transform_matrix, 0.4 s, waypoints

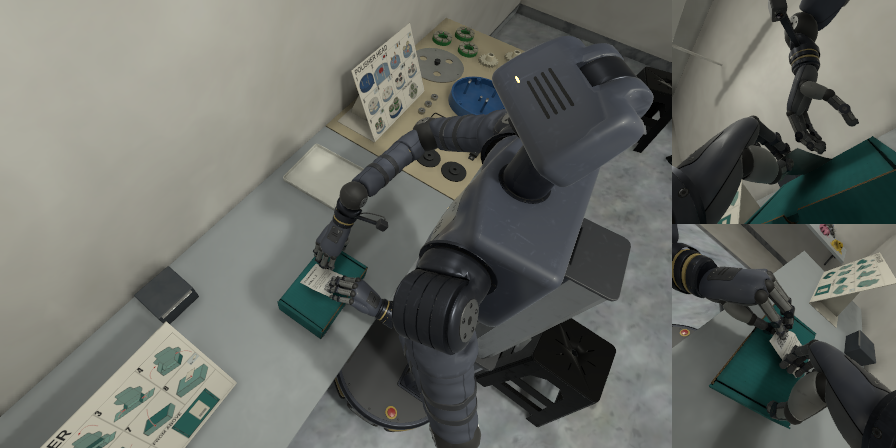R 337 35 119, -1 -14 -99, 2 99 -14, 52, tips 15 13 125, 21 80 125, 4 80 125, -12 81 122, -27 83 109. L 291 111 125, 89 14 -43, -42 -6 -90, 0, tips 15 -42 124, 21 -52 125, 4 -53 125, -12 -50 121, -27 -50 109. Base. Camera 125 469 1077, 24 -47 -85, -83 -55 6
right matrix: -1.000 0.017 -0.007 0.337 0.018 0.990 -0.139 0.035 0.004 -0.139 -0.990 0.119; gripper: 0.052; thumb: 0.015 0.013 0.125; index: 0.021 0.080 0.125; middle: 0.004 0.080 0.125; ring: -0.012 0.081 0.122; little: -0.027 0.083 0.109
left matrix: 0.157 -0.422 0.893 0.291 -0.988 -0.063 0.144 0.111 -0.005 -0.904 -0.427 0.125; gripper: 0.000; thumb: 0.015 -0.042 0.124; index: 0.021 -0.052 0.125; middle: 0.004 -0.053 0.125; ring: -0.012 -0.050 0.121; little: -0.027 -0.050 0.109
base: 0.000 0.000 0.000

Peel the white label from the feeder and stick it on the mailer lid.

right matrix: -1.000 0.020 -0.006 0.340 0.021 0.990 -0.138 0.067 0.003 -0.138 -0.990 0.109; gripper: 0.053; thumb: 0.015 0.013 0.124; index: 0.021 0.081 0.125; middle: 0.004 0.081 0.125; little: -0.028 0.084 0.109
left matrix: 0.157 -0.424 0.892 0.281 -0.988 -0.064 0.144 0.111 -0.004 -0.904 -0.429 0.097; thumb: 0.016 -0.053 0.120; index: 0.020 -0.043 0.122; middle: 0.004 -0.050 0.123; ring: -0.012 -0.051 0.121
